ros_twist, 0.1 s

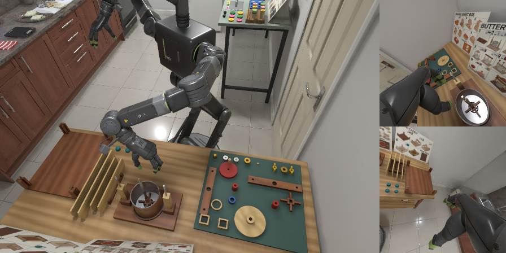R 273 -319 436, 0 0 -100, 100 0 0, 96, tips 15 -12 123, 21 106 124, 4 106 125, -13 107 122, -28 104 102. L 520 378 279, 10 10 -99, 56 -83 -2, 47, tips 15 -16 125, 24 -78 126, 6 -78 126, -10 -40 66, -21 -39 59. Base. Camera 696 861 1042, -42 -52 -74, -74 67 -4

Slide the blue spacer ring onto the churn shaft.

right_twist: {linear: {x: -0.001, y: 0.004, z: 0.001}, angular: {x: 0.00, y: 0.00, z: 0.00}}
right_gripper: {position: 0.096}
right_thumb: {thumb_x: 0.000, thumb_y: 0.000, thumb_z: 0.000}
right_index: {index_x: 0.000, index_y: 0.000, index_z: 0.000}
right_middle: {middle_x: 0.000, middle_y: 0.000, middle_z: 0.000}
right_ring: {ring_x: 0.000, ring_y: 0.000, ring_z: 0.000}
right_little: {little_x: 0.000, little_y: 0.000, little_z: 0.000}
left_twist: {linear: {x: -0.151, y: 0.147, z: -0.117}, angular: {x: -0.02, y: -0.11, z: -0.36}}
left_gripper: {position: 0.047}
left_thumb: {thumb_x: 0.000, thumb_y: 0.000, thumb_z: 0.000}
left_index: {index_x: 0.000, index_y: 0.000, index_z: 0.000}
left_middle: {middle_x: 0.000, middle_y: 0.000, middle_z: 0.000}
left_ring: {ring_x: 0.000, ring_y: 0.000, ring_z: 0.000}
left_little: {little_x: 0.000, little_y: 0.000, little_z: 0.000}
cmd_vel: {linear: {x: 0.000, y: 0.000}, angular: {z: 0.00}}
